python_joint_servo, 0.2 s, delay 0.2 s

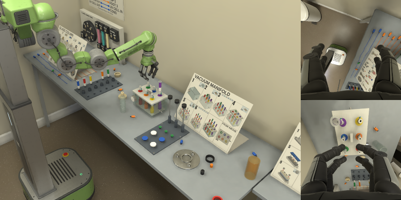R joints 18 22 49 40 124 144 -74, 591 -358 227, 1 2 -100, -100 1 -1, 25, tips 19 -21 146, 18 21 147, -18 20 146, -18 -20 146. L joints 85 10 77 28 114 155 -133, 121 686 285, 0 0 -100, 95 32 0, 126, tips 18 74 147, 18 -74 147, -18 -74 147, -18 74 147. Torso joints 791. Base. Camera -419 -1652 1204, 51 64 -58, 78 -62 0
right.servo_j([0.317, 0.388, 0.852, 0.707, 2.169, 2.515, -1.294])
right.gripper.move(0.025)
right.move_thumb(0.019, -0.021, 0.146)
right.move_index(0.018, 0.021, 0.147)
right.move_middle(-0.018, 0.020, 0.146)
right.move_ring(-0.018, -0.020, 0.146)
left.servo_j([1.491, 0.179, 1.339, 0.495, 1.981, 2.714, -2.323])
left.gripper.move(0.126)
left.move_thumb(0.018, 0.074, 0.147)
left.move_index(0.018, -0.074, 0.147)
left.move_middle(-0.018, -0.074, 0.147)
left.move_ring(-0.018, 0.074, 0.147)
torso.move(0.791)
base.move(0.000, 0.000, 0.000)

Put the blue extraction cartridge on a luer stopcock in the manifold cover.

right.servo_j([0.186, 0.036, 1.077, 0.887, 2.079, 2.673, -1.227])
right.move_thumb(0.019, -0.020, 0.147)
right.move_index(0.018, 0.020, 0.146)
right.move_middle(-0.018, 0.020, 0.147)
left.servo_j([1.490, 0.179, 1.339, 0.495, 1.981, 2.714, -2.322])
